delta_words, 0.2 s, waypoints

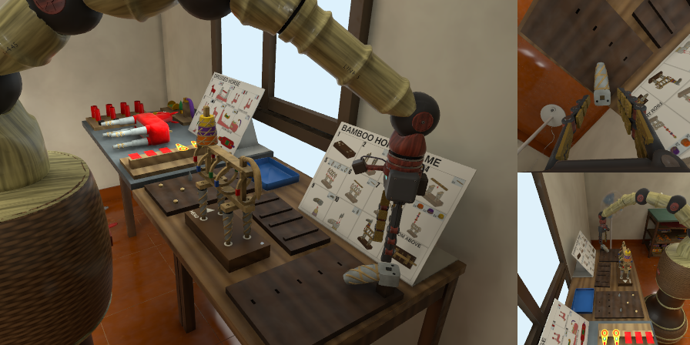R 278 459 656, -2 100 1, 23 -1 97, 58. Base. Camera 1320, 1 42 91, 100 -2 0

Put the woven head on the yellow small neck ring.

R right 16 down 20 near 10 tipright 1 B500500500
